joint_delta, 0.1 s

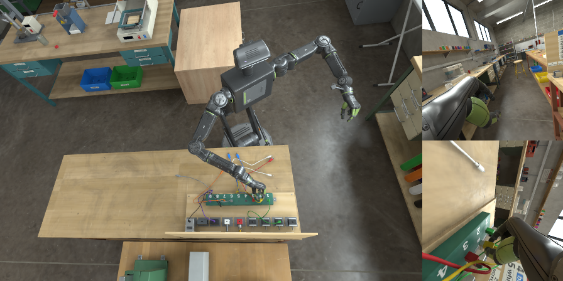R joints 53 57 -68 93 52 -26 -49, 617 -290 83, 75 -29 -59, 29 95 -10, 3, tips 17 34 124, 17 60 126, 7 45 63, -10 43 56, -22 42 50. L joints 94 94 -103 107 124 -14 -14, 497 385 226, 42 -45 -78, -88 0 -48, 13, tips 15 -27 124, 15 -67 125, 7 -44 74, -10 -41 66, -21 -39 59. Torso joints 467. Base. Camera 821 -507 1492, -45 9 -89, 48 87 -15

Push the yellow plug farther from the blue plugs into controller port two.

R501497500498499499501497t501515495i501485495m500500500r500500501l500500500 L500500500500500500500501t500500500m500500499r500500500l500500500 B500500500
